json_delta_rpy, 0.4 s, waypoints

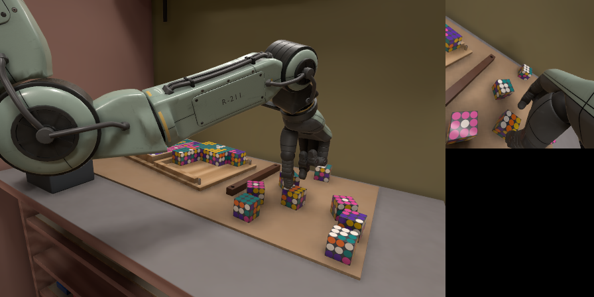R 507 -404 77, 0 0 -100, 89 -45 0, 29, tips 19 23 149, 20 90 150, 8 52 89, -13 49 80. Base. Camera -70 -377 296, 93 23 -28, 25 -97 4

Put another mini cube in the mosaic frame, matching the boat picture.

{"arm": {"position": {"x": 0.0, "y": -0.3, "z": -17.1}, "rotation": {"roll": 0.1, "pitch": -0.4, "yaw": -2.1}, "thumb": {"thumb_x": 0.2, "thumb_y": -0.1, "thumb_z": 0.0}, "index": {"index_x": -0.1, "index_y": -0.2, "index_z": 0.0}, "middle": {"middle_x": 0.0, "middle_y": 0.2, "middle_z": 0.0}, "ring": {"ring_x": 0.0, "ring_y": -0.1, "ring_z": -0.2}}}
